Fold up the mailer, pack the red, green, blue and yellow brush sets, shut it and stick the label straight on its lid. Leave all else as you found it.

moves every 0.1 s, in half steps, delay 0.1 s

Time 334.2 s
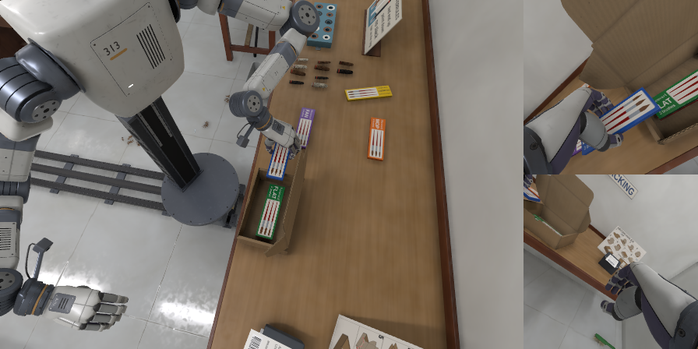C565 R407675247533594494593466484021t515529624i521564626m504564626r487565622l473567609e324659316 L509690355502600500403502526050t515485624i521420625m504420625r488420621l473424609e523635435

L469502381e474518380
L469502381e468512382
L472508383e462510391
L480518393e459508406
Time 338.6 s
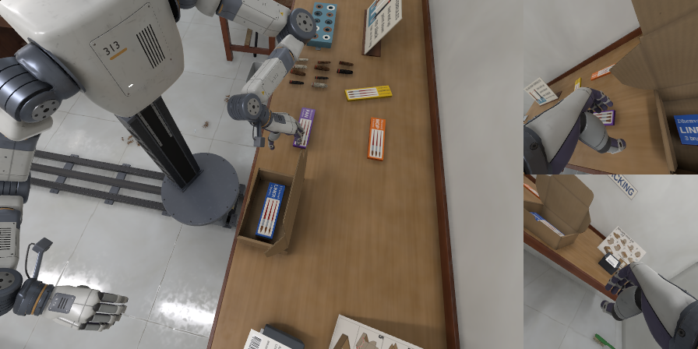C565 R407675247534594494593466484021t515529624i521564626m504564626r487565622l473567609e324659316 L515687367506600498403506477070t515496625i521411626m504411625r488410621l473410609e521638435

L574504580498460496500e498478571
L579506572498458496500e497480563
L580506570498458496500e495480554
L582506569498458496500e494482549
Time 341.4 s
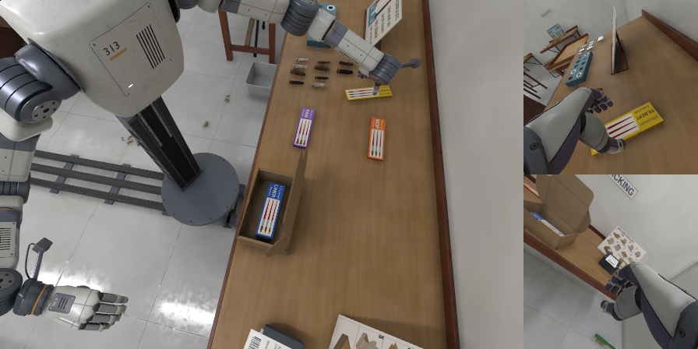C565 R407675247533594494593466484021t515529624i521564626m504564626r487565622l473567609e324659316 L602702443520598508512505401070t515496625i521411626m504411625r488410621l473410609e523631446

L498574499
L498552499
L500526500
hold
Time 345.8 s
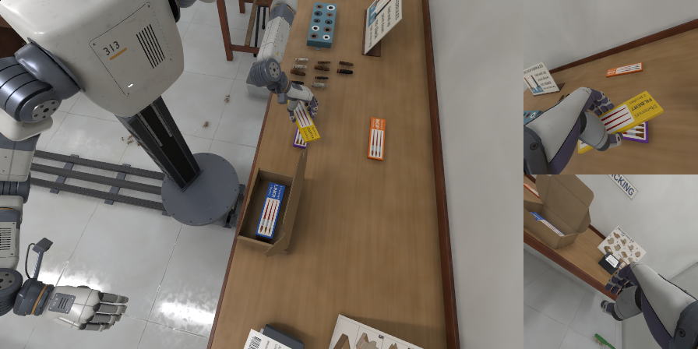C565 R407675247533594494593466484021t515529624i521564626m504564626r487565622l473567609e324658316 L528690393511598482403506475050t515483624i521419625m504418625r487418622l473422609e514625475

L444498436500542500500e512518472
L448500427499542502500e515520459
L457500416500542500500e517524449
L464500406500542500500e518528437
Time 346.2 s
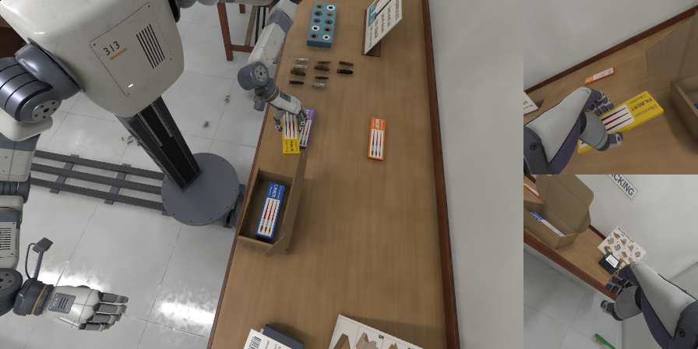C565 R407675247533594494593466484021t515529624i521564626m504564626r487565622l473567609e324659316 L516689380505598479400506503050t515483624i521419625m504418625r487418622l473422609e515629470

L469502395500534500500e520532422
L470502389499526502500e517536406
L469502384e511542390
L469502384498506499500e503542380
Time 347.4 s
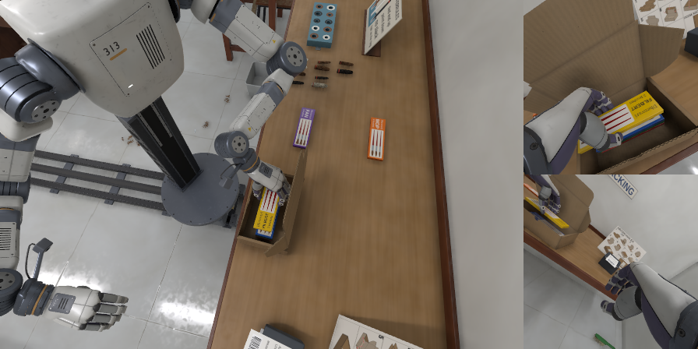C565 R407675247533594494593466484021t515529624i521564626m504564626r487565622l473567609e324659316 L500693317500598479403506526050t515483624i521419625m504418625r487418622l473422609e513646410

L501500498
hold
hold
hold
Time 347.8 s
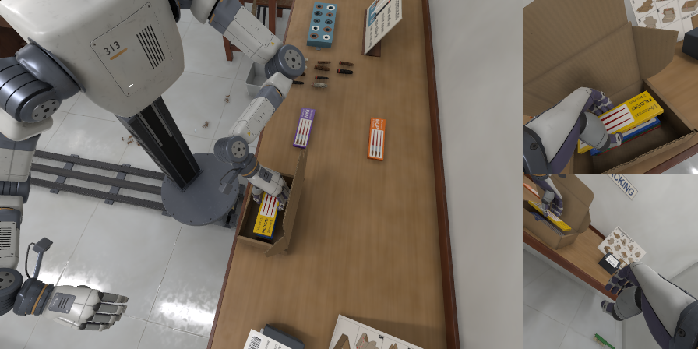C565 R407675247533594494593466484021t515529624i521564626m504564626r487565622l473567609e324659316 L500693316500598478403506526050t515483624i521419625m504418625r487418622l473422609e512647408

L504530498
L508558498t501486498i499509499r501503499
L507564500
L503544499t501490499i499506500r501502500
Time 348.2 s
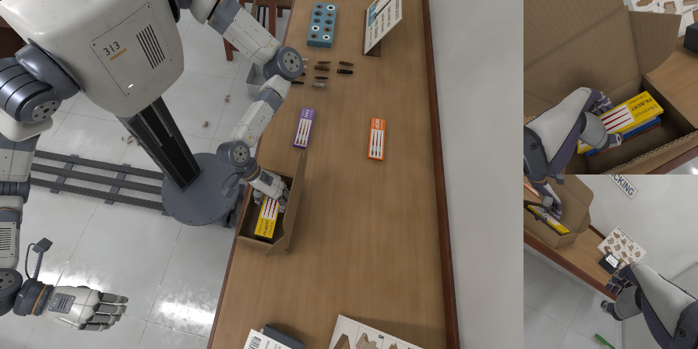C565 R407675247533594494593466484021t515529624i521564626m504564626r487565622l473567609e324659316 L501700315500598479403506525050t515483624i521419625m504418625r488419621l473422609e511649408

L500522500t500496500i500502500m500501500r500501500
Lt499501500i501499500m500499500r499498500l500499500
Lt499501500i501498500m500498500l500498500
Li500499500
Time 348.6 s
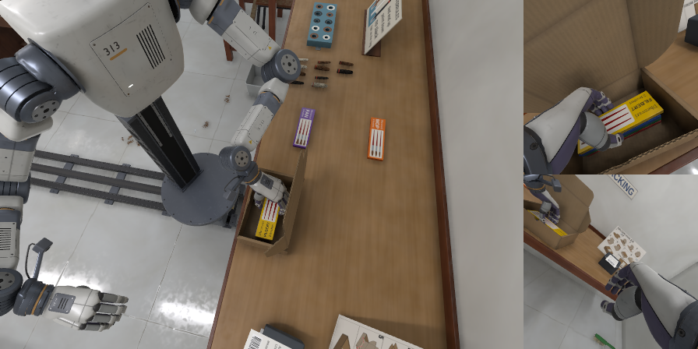C565 R407675247533594494593466484021t515529624i521564626m504564626r487565622l473567609e324659316 L501704315500598478404506526053t515485625i521418625m504417625r487418621l473421609e509651409

Lt500502500i500497500m500497500r500497500l500497500
Lt500503500m500497500l500497500
Lt500504500m500499500r500499500l500496500
Lt500506500i500498500m500499500r500498500l500495500
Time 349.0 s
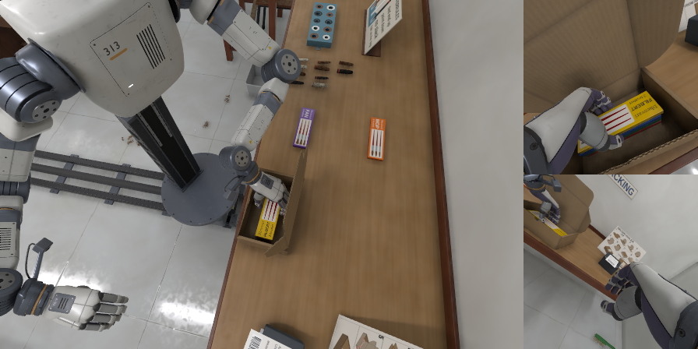C565 R407675247533594494593466484021t515529624i521564626m504564626r487565622l473567609e324659316 L501704315500598478403506526058t515487625i521415625m504414625r487415621l473418609e509651409

Li500499500l500497500
hold
Ll500499500
L500494500t500502500i500498500m500498500r500498500l500498500
L497468501l500498500e512484496
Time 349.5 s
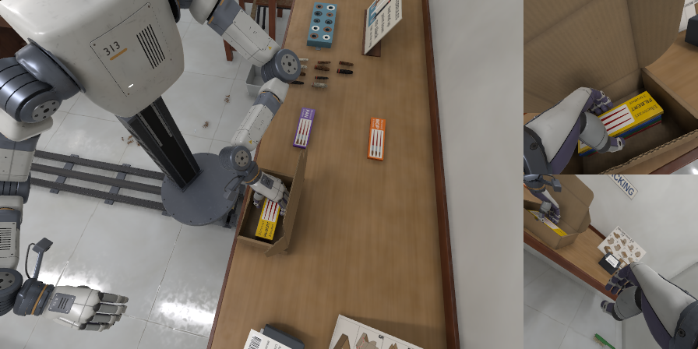C565 R407675247533594494593466484021t515529624i521564626m504564626r487565622l473567609e324659316 L501704315500598478403506525064t515493625i521414625m504414625r487413621l473414609e509651409

L495436504502500501500t500502500m500498500e519474493
L492418523509500501500l500499500e524468499
L491420549519500501500l500498500e526468508
L500442579529500500500l500498499e527470520
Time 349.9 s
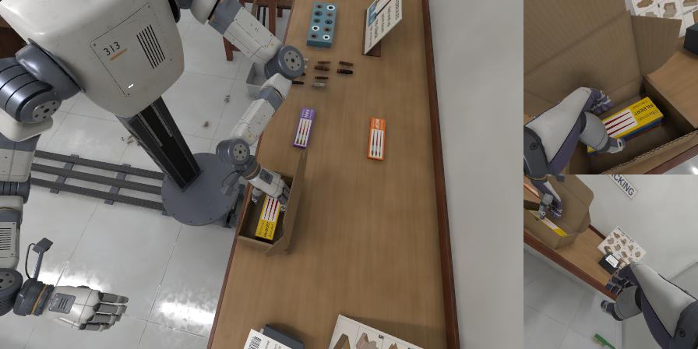C565 R407675247533594494593466484021t515529624i521564626m504564626r487565622l473567609e324659316 L500695317500598480403505525068t515494625i521412625m504412625r487411621l473411609e512647408

L511466592535500502500e526474529
L514486569526500501500e518482524
Ll499497499
L500502507504500501500
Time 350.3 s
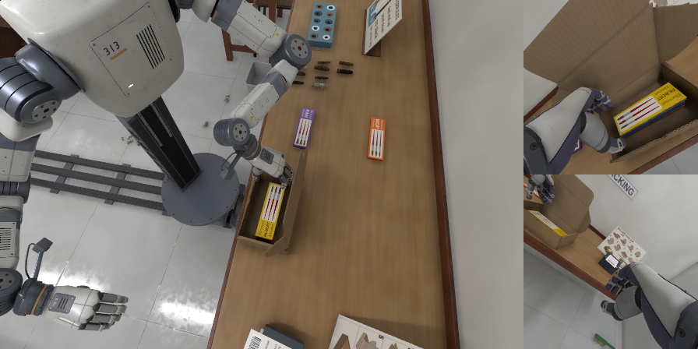C565 R407675247534594494593466484021t515529624i521564626m504564626r487565622l473567609e324659316 L501686332500600498403500526068t515495625i521412625m504412625r487411621l474413610e517642413

hold
hold
B499500505
B497498518
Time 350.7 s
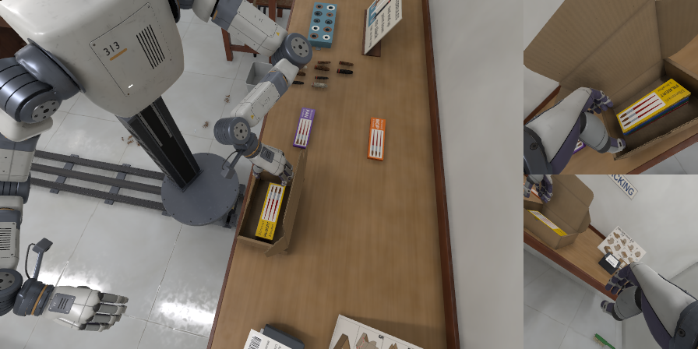C565 R407675247534594494593466484021t515529624i521564626m504564626r487565622l473567609e324659316 L501686333500600500403500526068t515495625i521412625m504412625r487411621l473412609e517642413

B494496535
B490496551
B488496560
B488495562
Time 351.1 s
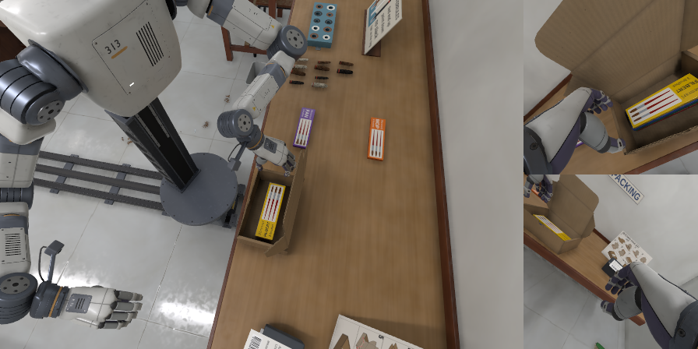C565 R419676248534594497594466492021t515529624i521564626m504564626r487565622l473567609e330659310 L504687343500600500401500517068t515495625i521412625m504412625r487411621l473412609e512642425

B489496556
B491498544
B495499526
hold
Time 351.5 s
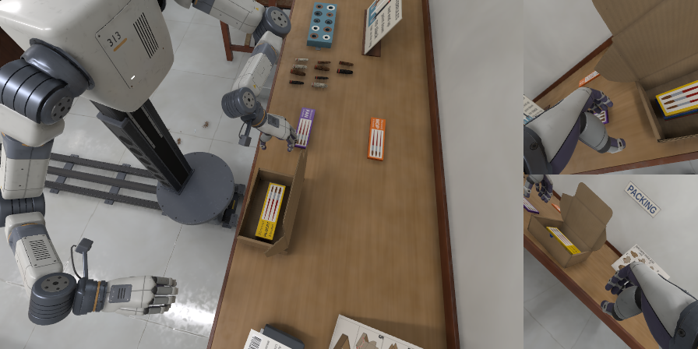C565 R438675256534594503594466508021t515529624i521564626m504564626r487565622l473567609e340658301 L506686363500600500400500501068t515495625i521412625m504412625r487411621l473412609e501642444

hold
hold
hold
hold
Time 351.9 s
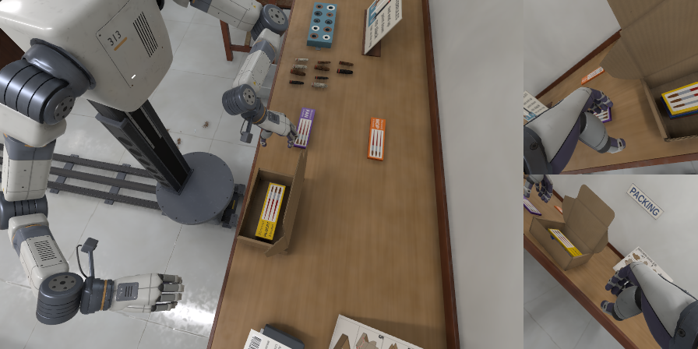C565 R439675256534594503594466509021t515529624i521564626m504564626r487565622l473567609e341659300 L507687365500600500400500499068t515495625i521412625m504412625r487411621l473412609e500642446

hold
R500508500e500508500 L500508500e500508500
R500526500e500524500 L500526500e500524500
R500544500e500540500 L500544500e500542500
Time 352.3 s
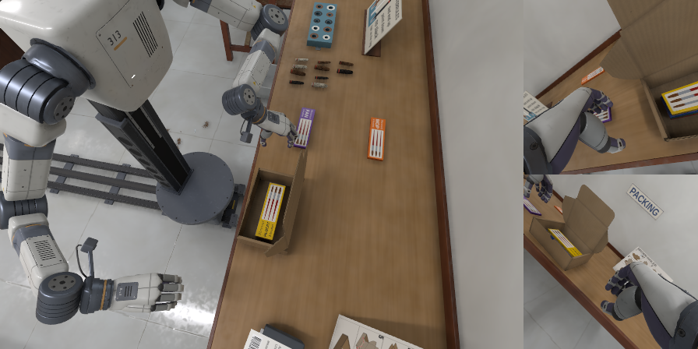C565 R439676256534594503594466509021t515529624i521564626m504564626r487565622l473567609e341659300 L507687365500600500400500499068t515495625i521412625m504412625r487411621l473412609e500642446

R500554500e501550502 L500554500e498552501
R500554500e501550502 L500554500e498552501
R500548500e500548500 L500548500e500548500
R500534500e500542497 L500534500e502540499
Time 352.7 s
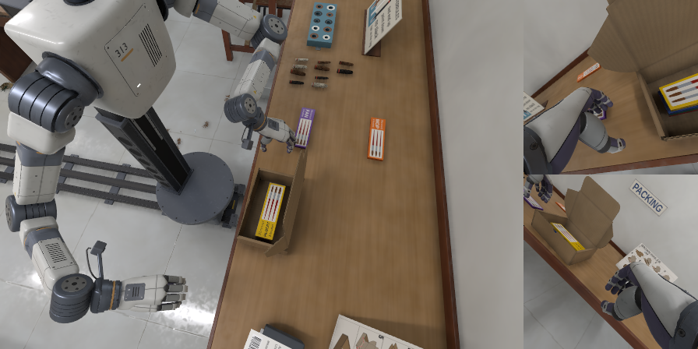C565 R439685256534594503594466509021t515529624i521564626m504564626r487565622l473567609e341667301 L507696365500600500400500499068t515495625i521412625m504412625r487411621l473412609e500651446

R500516500e500524497 L500516500
hold
L500500500
hold
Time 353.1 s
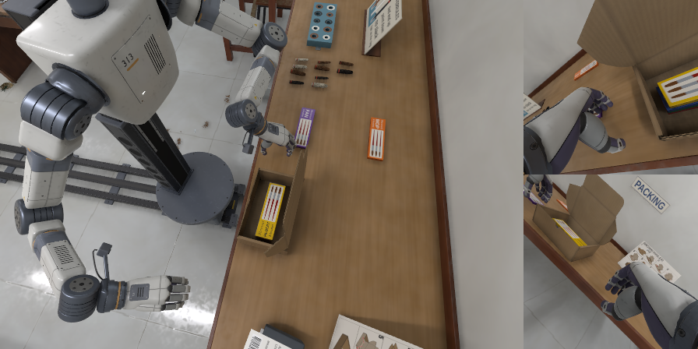C565 R439689256534594503594466509021t515529624i521564626m504564626r487565622l473567609e341673300 L507701365500600500400500499068t515495625i521412625m504412625r487411621l473412609e500656446

hold
R506500500500500503500i500501500m500501500r500501500l500501500 L500500497m500501500l499498499
R528494511496494514500t500499500 L498494489499506498500t500498500i500502500
R554486522494488526500t500498500i500502500m500502500r500502500l500502500 L496488480499512496500t501493500i500504500m500502500r500501500l499499500
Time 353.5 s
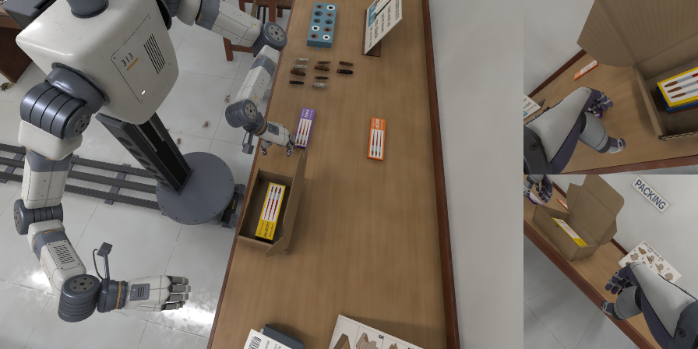C565 R440689256533594503594467509021t515529624i521565626m504565626r487565622l473567609e341673300 L507701364500600500400500499068t515495625i521412625m504412625r487411621l473412610e500656446

R569482528492486536500 L496484474499516493500t500499500i500501500m500501500
R573482529491486539500i500502500m500502500r500502500l500502500 L495484473499516493500t500494500i500504500m500503500r500502500
R573482529491486539500t500499500 L495482473499516496500t500502500i500499500m500501500l499498499
R570482529493486538500t500498500m500502500r500502500l500502500 L495482473499516496500t500501500i500501500r500502500l500501500
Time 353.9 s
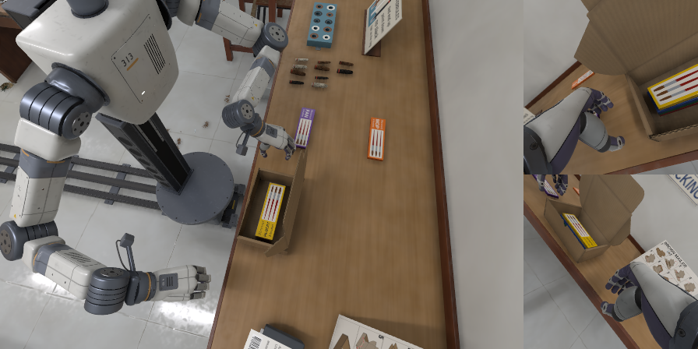C565 R452686262509600500598491519025t515527624i521567626m504567626r487567622l473569609e349664283 L506698360504600499401504509060t515490625i521416625m504414625r487413621l472411609e501655443

R566484528493486535500i500501500 L496482474499514496500i500499500m500501500l500499499
R560486527492486533500t500499500m500500499e606468445 L495484476498514494500i500501500r500502500l500500499
R559490528493480522500t500499500i500501500m500501500e605504475 L495484476498514494500t500499500i500502500
R559490528494470511500 L495484476498514494500t500493500i500504500m500502500r500502500l499500499
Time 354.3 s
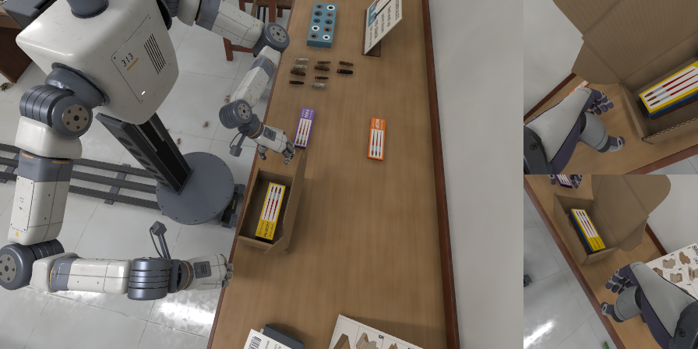C565 R463684267486599495595515528028t515525624i521568626m504568625r487569622l473571609e366652267 L505694355507600498402507519061t515491625i521415625m504415625r487415621l473415610e502653440

R550494528497462497500m500501500 L495484476499514496500t500499500i500501500m500501500l499498499
R538498523500462487500 L493484474499516496500t500494500i500504500m500503500r500502500l499498498e507484486
R526502517503464479500 L494482471498516494500t500501500i499500500m500502500l499498498e508482485
R519504513506466476500 L494482471498516494500i500501500l499497499
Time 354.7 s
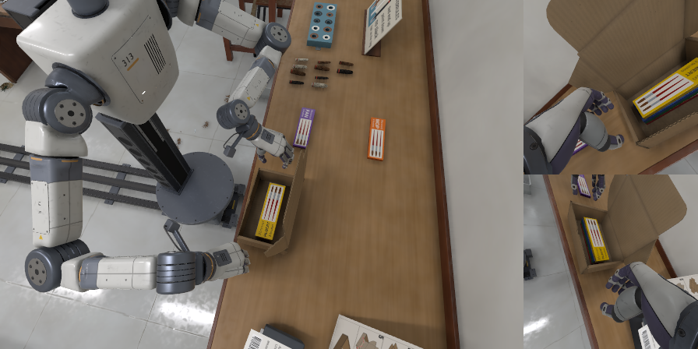C565 R472683271490599490586514549029t515525624i521569626m504569625r487569622l473571609e380655266 L504691349510599496405511529054t515487625i521419625m504417625r487417621l473416610e503651438

R516506510505466475500 L495482473498516494500t500501500m500501500r500501500l499500499
R515506508505466475500 L496482474499516493500m500501500l500501500
R515506511505466475500 L496484474499516493500t500497500i500502500r500502500l500503500
R513506509505466475500 L495484473499516496500t500492499i500505500m500502500r500504500l500504500
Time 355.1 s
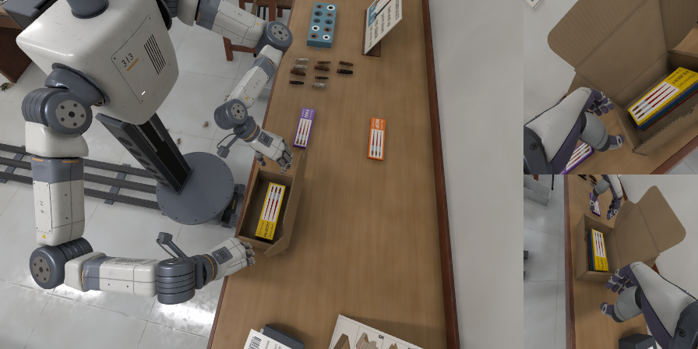C565 R476684273509599493573499568029t515525624i521569626m504569625r487569622l473571609e380658268 L503688344514599494409515538054t515488625i521419625m504419625r487418621l472416609e504648435

R514510522503466479500 L501486492496518493500t500498500i500501500m500501500
R517516538497464484500 L508490522491522489500t500494499i500504499m500504499r500505500l500505500
R519520555494462490500 L515494551488524486500t500501500i500501500m500501500
R520522562491462492500t500502500i500499500m500499500r500499500l500499500 L517496559488524486500t500495499i500503500m500501500r500505500l500504500e507484603
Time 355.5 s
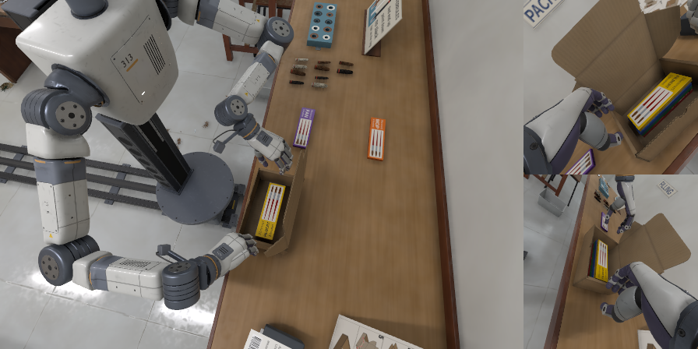C565 R480686278522597497555490583029t515525624i521569626m504569625r487569622l473571609e381662270 L504685344518598488416522549045t515482624i521423625m504421625r487423621l473422609e505647438

R517532557491464492500t500504499i500497499 L517496559488526486500t500497500i500504500m500504500l500503500
R515550545492470494500t501508499i500495499m500498500r500496500l500497500 L517496557488526486500t500496500i500505500m500505500r500504500l500504500
R508564528496480495500t500503500i500498500m500499500 L516498555490526488500t500497500i500504500m500505500r500504500l500504500
R503570513t501511497i500495499m500497499r500495500l499495500 L517496557488526486500t500497500i500504500m500505500r500504500l500504500
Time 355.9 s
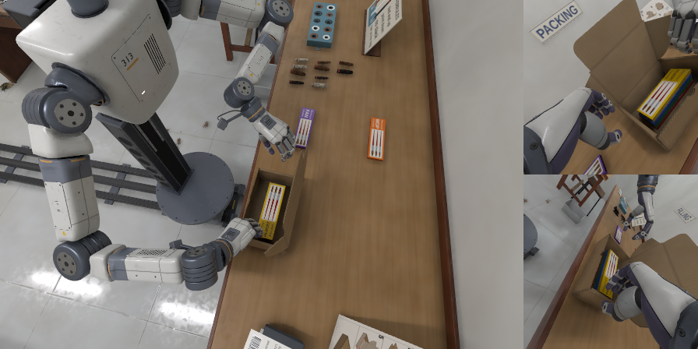C565 R483693289528596497534493594021t515530624i521565625m504568625r487566622l473569609e386665273 L508684355524594477428533560037t515478624i521428625m504425625r487428621l473426609e505644458

R500556506t500501500i500497500m500495500 L522496553488526486500t500497500i500504500m500505500r500504500l500504500
Rt500500501i500497500r500497500l500496500 L528496545487524488500t500497500i500504500m500505500r500504500l500504500e475474590
R500508500t500494502i500498501m500496501r500497500l500497500 L533496532487524488500t500497500i500504500m500505500r500504500l500505500
Rt500499500i500501500m501500500r500496500l500496500 L542496522485524489500t500497500i500504500m500505500r500504500l500504500
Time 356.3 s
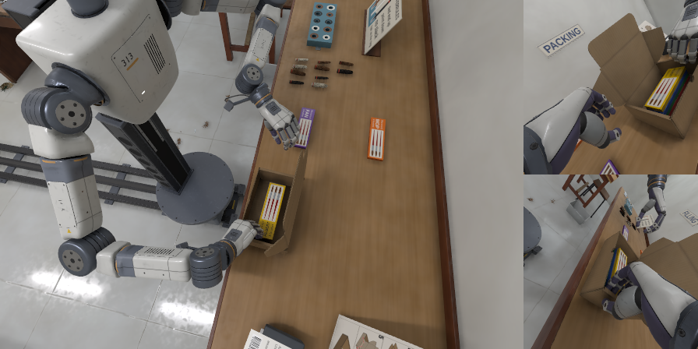C565 R483702290528596498532493594015t515532624i521561625m504563625r487562622l472564609e386669276 L512683364528590465442544568028t515475624i521433625m504432625r487433621l473431609e501640477

Rt501510497i500495499m500497499r500496500l500496500 L552498511487524491500t500497500i500504500m500505500r500504500l500505500
Rt500505500i500496500m500495500r500496500l500496500 L560496499485524492500t500502500i500504500m500505500r500504500l500504500
Rt499499501m500496500r500496499l500495500 L566496488484524490500i500504500m500505500r500504500l500505500
Rt499495501i500497501m500496501r500498499l500495500 L571496481484524490500i500504500m500505500r500504500l500504500
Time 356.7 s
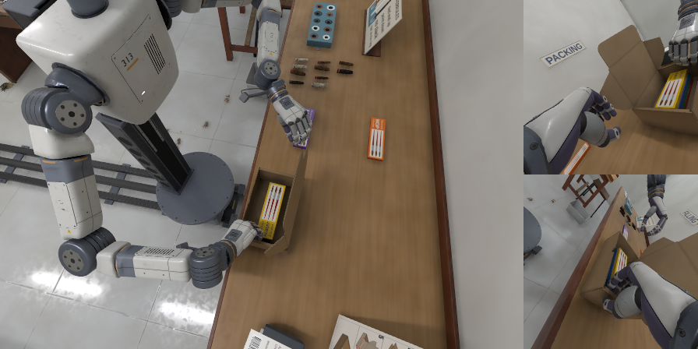C565 R483702290528596498532493594009t516534624i521558625m504559625r487559623l472559609e386669276 L522682365527584453457554572021t515474624i521438625m504438625r487438621l473437609e497637486

R500504500i500496500m500495500l500495500 L572496480485524492500i500504500m500505500r500504500l500504500
R500512500i500495500m500495500 L572494480483524493500i500505500m500504500r500504500l500503500
R500514500t501505499i500497499m500498499r501499499l500497500 L555496484486518493500t500496500i500501500m500500499
Rt502519494i499492496m500496497r501498499 L529500494t500491499i500502499m500501499
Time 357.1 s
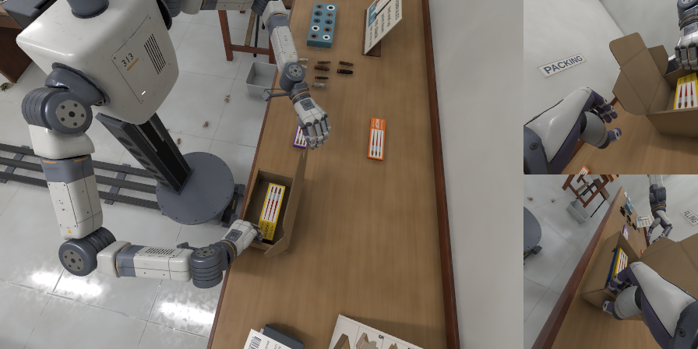C565 R483703290528596498532493594009t515530624i521554626m504555626r487557622l472554609e386669276 L536681361523577440472564571017t515475624i521443625m504444625r487443621l473442609e497641484

Rt504530488i499486493m501493496r501497499 Lt500494500i500501500m500501500
R499502498t504534484i499484492m501491495r500497499l501498499 Lt500495501
Rt504532485r500497499 Lt500497501
Rt504532485i498483492r500496499 Lt500495500i500501500
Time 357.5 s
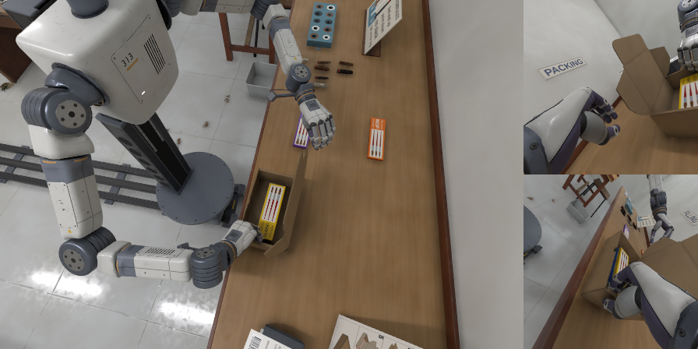C565 R483704290529596497532493594004t515534624i521552625m505554625r488556621l472553609e386669276 L538681360523575439474566571009t515468625i521444625m504444625r487444621l473442609e496644483

L499500496
R500504500m500491496 L496500483t500492498i500504499m500502500
R500506500 L490500467t500497499i500501500m500501500
R500508500 L486500456t500494498i500503499m500501499
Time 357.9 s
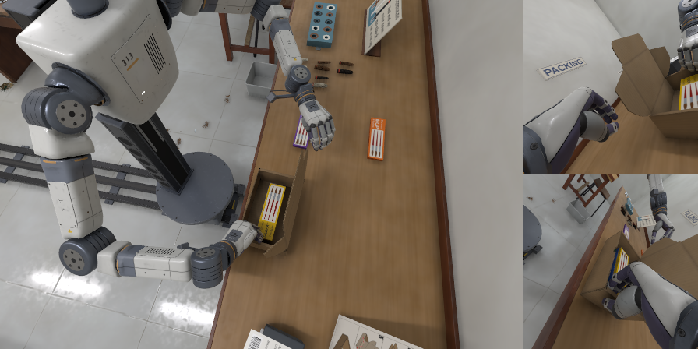C565 R483704290529596497532493594004t515534624i524552625m504554625r488556621l473552609e386669276 L537681358523575438474566571000t515461624i521447625m504445625r487444621l473442609e497644482

R499510498 L483500456t500501501i500498500m500499500
Ri496484492r501496498l501498500 L466504476
L445508497i500498501
R500510500 L430512505e484514519
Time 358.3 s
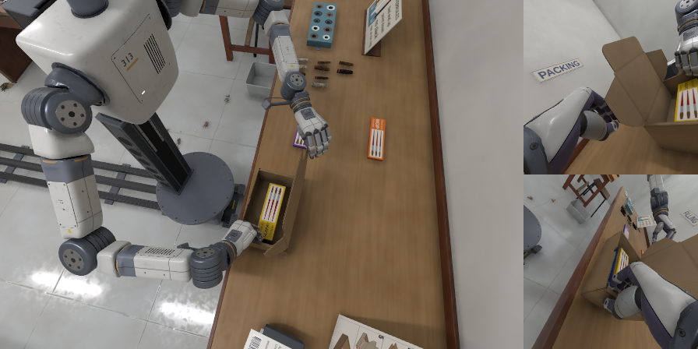C565 R483704290529596497532493595004t515534624i521552625m504554625r488556621l472552609e386669276 L533681352523575439474566571001t515461624i521445625m504445625r487444621l473442609e499645477

L428512499
R502510499l503497499 L433510481
L440508464
L453502446
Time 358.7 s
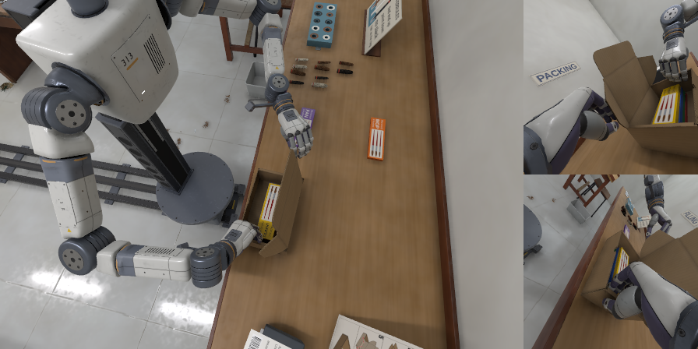C565 R483704290529596497532493595004t515534624i520552625m504554625r488556621l472552609e386669276 L520683351523575438474566571002t515462624i521446625m504445625r487444621l473442609e496648480

L467498441
L491496474
L512498516i501498500
L534498545i501497500
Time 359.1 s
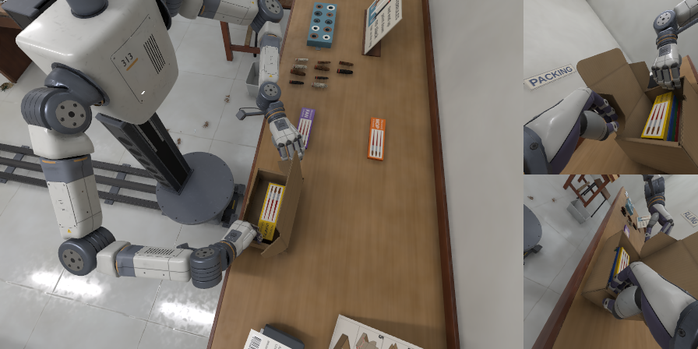C565 R483704290529596497532493595004t515534624i520552625m504554625r488556621l472552609e386669276 L514683345523575439474566571001t515462624i521446625m504445625r487444621l473442609e498651473

L539492545501498502500t500503500i500494500m500497500r500497500l500497500
L519470528505490503500i500494501
L488450510509482508500t500505500i500493500m500495500r500495500l500495500e527438503
L467438499512478508500t500504500i500497500e534436487
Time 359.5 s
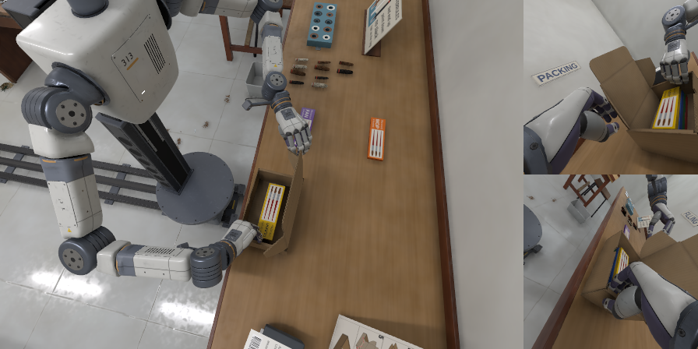C565 R483704290529596497532493595004t515534624i520552624m504554625r488556621l472552609e386669276 L519679352524577441470564571008t515464624i521440625m504442625r487441621l473439609e497646479

L462436499513476509500t500506500i500496500m500495500r500495500l500495500e532444475
L462438499515476508500t500504500i500496500e529456470
L462436499515476508500t500505500i500494500m500494500r500495500l500495500e528460460
L462438499514476507500e528464452
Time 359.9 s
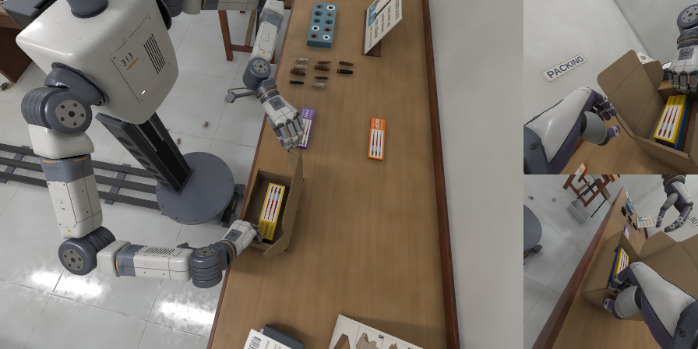C565 R483704290529596497532493595004t515534624i520552624m504554625r488556621l472552609e386669276 L512667353528583452455556570019t515470624i521435625m504437625r487436621l473434609e503636476

L464434495512474508500t500505500i500496500m500495500r500495500l500495500e530460440
L470434486513472509500t500504500
L479430470513470509500t500504500i500497500m500497500r500496500l500496500
Ri500485493m501492496 L497434439513470509500
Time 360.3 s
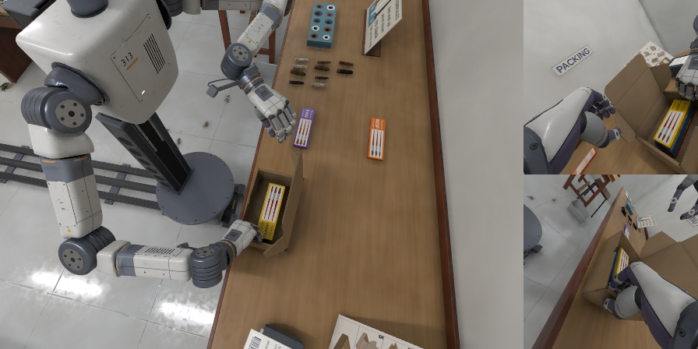C565 R483704290529596497532493595004t515534624i520552625m504554625r488556621l472552609e386669276 L505654352531588464440547565029t515475624i521431625m504431625r487431621l473429609e509628465

L516440412511472509500t500502500m500498500r500498500l500498500e516450357
L530448394509474508500
L536450389507474508500t500502500i500499500m500498500r500499500l500499500
L538454388507476508500
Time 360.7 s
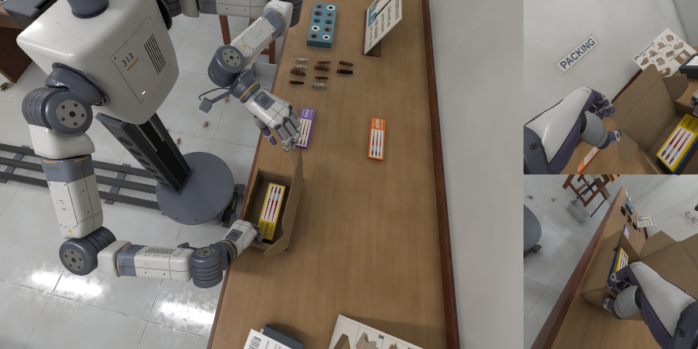C565 R484704290529596497532493595003t516534624i527551624m505554625r488555621l474552609e386669276 L508643336531592476427539556034t515477624i521429625m504429625r487428621l473426609e512620439

L536456392505478506500
Rt503533485i492486493m500493497l502497499 L525472428504486505500
L512488468
hold
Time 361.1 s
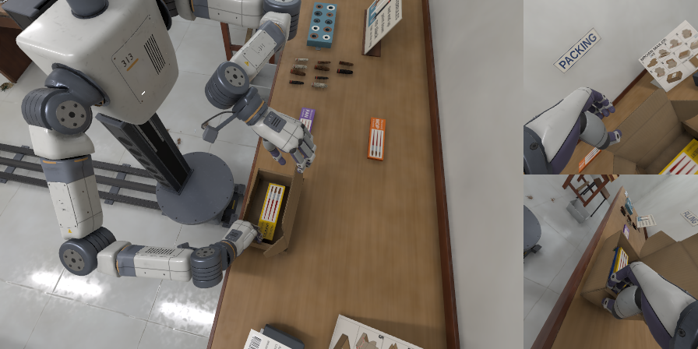C565 R484704290529596497532493594004t516534624i526551625m505554625r488556621l473552609e386669276 L513636319529594483419533547036t515478624i521428625m504428625r487428621l473426609e508614417

L503502500499500498500
hold
Ri494484492l504497498 L500510497t500497500r500502500l499502500
L502524499t501490498i500504499m500502499e501506504
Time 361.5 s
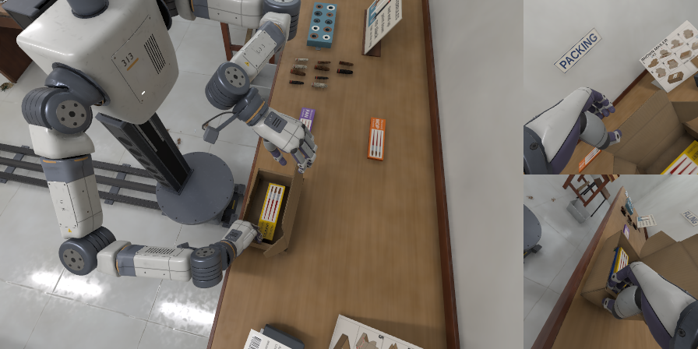C565 R484704290529596497532493595004t516534624i525552625m505554625r488556621l473552609e386669276 L514636320530594483419534547036t515478624i521428625m504428625r487428621l473426609e508614417

L504538499499498498500t500496500i500504500m500504500r500504500l500504500e501512504
Ri494483492r500495498l503499499 L509544498497498497500
L512548495497500497500t500499501i500502501m500503501r500504500l500504500
L515550495497500497500i500503500m500504500r500503500l500503500
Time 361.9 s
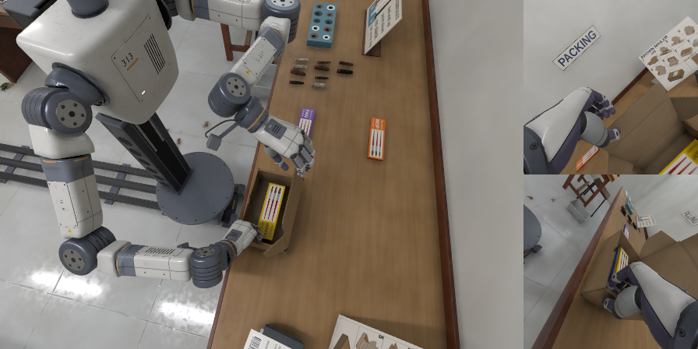C565 R483704290529596497532493595004t515534624i524552625m505554625r488556621l474552609e386669276 L514643319531593482419536546027t515474624i521432625m504431625r487432621l473430609e508616417

L513542497499500496500t500495499m500501500
Rt505532485i496483491l503500499 L509522498t501487496i500507498m500504499
Lt500497499i500501500m500501500
Lt500494498i500503499m500502499
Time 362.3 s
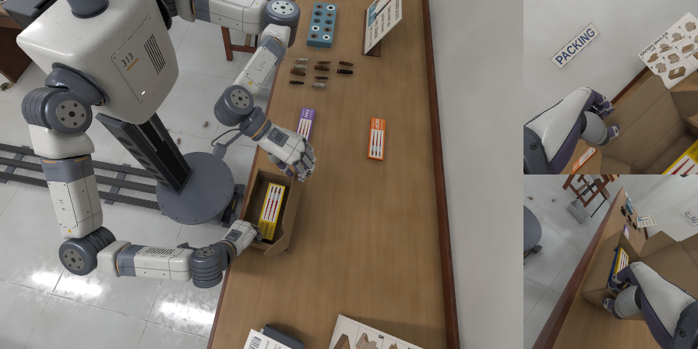C565 R483704290529596497532493594004t515534624i523552625m505554625r488556621l474553608e386669276 L516649319533593481420538546014t516464622i521437624m504435625r487434621l473432609e508621418

Rr501494497l502501500 Lt499505502i500498501m500500501r500503500l500503500
Lt501493498i500504499m500502499
Lt500504502i500501501m500502501
Rr501495498l500501500 Lt500496499i500502499m500502499
L500502497t499506502i500499501m500501501
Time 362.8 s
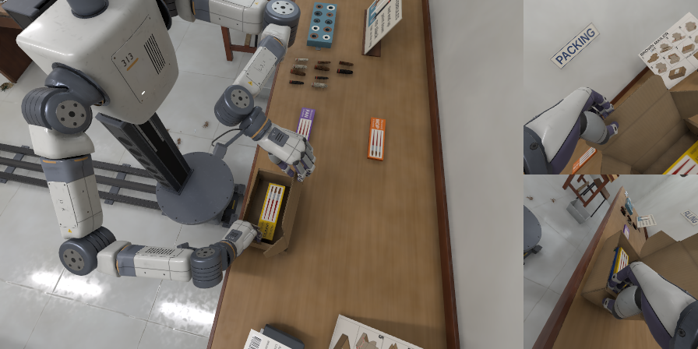C565 R483704290529596497532493594004t515534624i524552625m505554625r488556621l475554608e386669276 L516649319533593481420538546011t516464623i521439625m504437625r487437621l473435609e508621418

Lt500496499i500502499m500501499
Lt500502502i500501501m500503501r500503500l500503500
Lt501496499i500501500m500501500
Lt501487496i499506499m500504499
Rt506532485 Lt500498500i500501500m500501500
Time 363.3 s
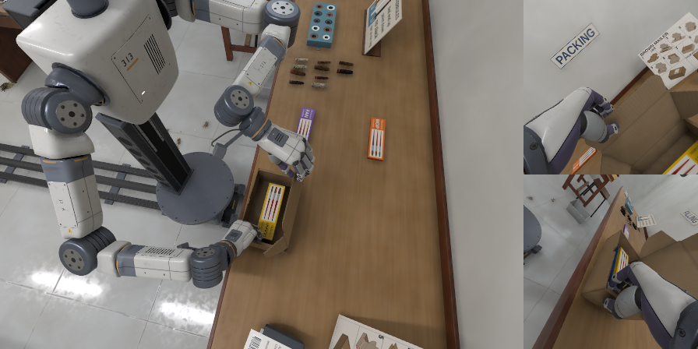C565 R483704290529596497532493594004t515534624i524552625m505554625r488556621l474554608e386669276 L516649319533593481420538546008t516462623i521440625m504439625r487440621l473438609e508621418

Lt500494498i500503499m500502499r500504500l500504500
Lt501486494i500509496m500504498
Lt503475487i499515494m500507497
Li499515494
